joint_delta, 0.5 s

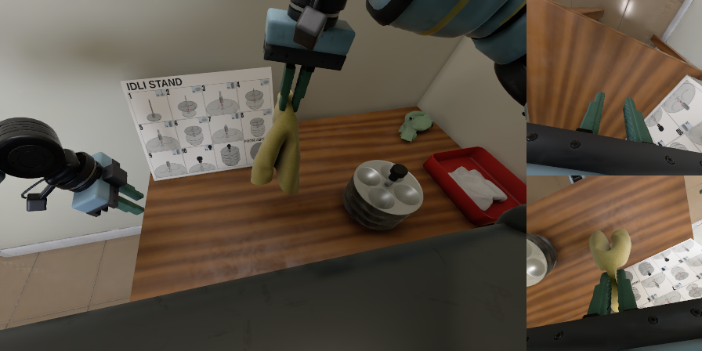R joints 121 34 -75 102 106 -101 82, 456 -119 350, 0 14 -99, 19 97 14, 10. L joints 107 59 -94 117 91 -70 -24, 441 226 144, 5 -26 -97, 99 16 1, 29. Torso joints 455. Base. Camera 156 -14 562, 58 -12 -80, -19 -98 0

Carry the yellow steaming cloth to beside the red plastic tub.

R500501501501500500500496 L500499500501499499502500 B510429501
